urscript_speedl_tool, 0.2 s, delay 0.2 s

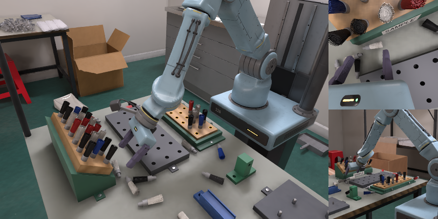R -101 448 518, -62 75 -25, -39 -1 92, 72. Base. Camera 1307, 2 53 85, 100 -3 0

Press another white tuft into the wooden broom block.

speedl(in_tool([-0.003, 0.003, 0.058, 0.08, 0.04, -0.05]), a=5)
rq_move(0)
set_base([0.000, 0.000, 0.00])
